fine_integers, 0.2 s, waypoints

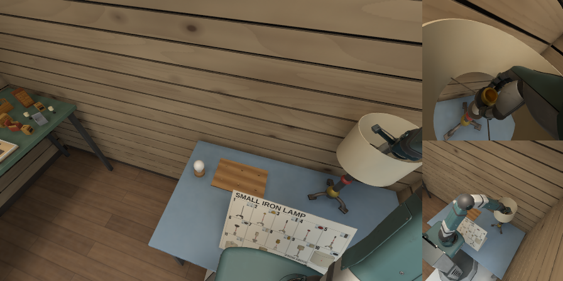R 589 -231 1100, 13 19 -97, 72 -70 -4, 46, tips 16 15 124, 24 76 125, 7 76 125. Base. Camera 13 197 1692, 60 20 -78, 32 -95 0
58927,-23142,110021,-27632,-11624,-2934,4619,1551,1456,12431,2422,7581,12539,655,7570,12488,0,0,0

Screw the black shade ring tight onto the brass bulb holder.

58950,-23047,110114,-27513,-12281,-2487,3111,1720,4127,11834,2205,6099,12241,633,6100,12106,0,0,3
